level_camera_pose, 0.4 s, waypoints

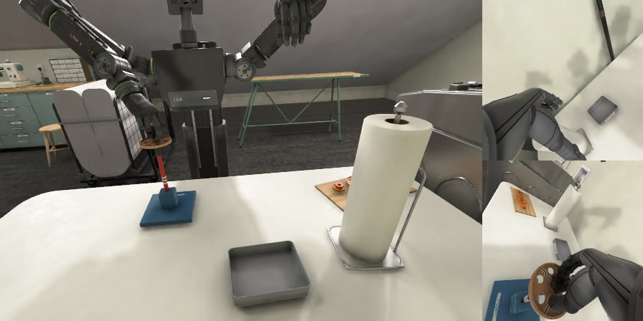R -262 211 607, 0 100 1, 82 1 -57, 38, tips 12 14 104, 20 65 106, 5 65 105, -8 34 54, -18 33 48. L 96 -11 558, 0 100 0, -5 0 100, 81, tips 13 10 103, 18 -89 104, 3 -90 105, -11 -90 102, -24 -88 86. Base. Camera 487, -2 45 89, 100 4 0
R434553402500600501582501443038t500500500i500500500m500500500r500500500l500500500 L524497390500600500495500600081t500500500i500500500m500500500r500500500l500500500 B500500500

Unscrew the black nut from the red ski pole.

R434553402500600500530500405039r500500502
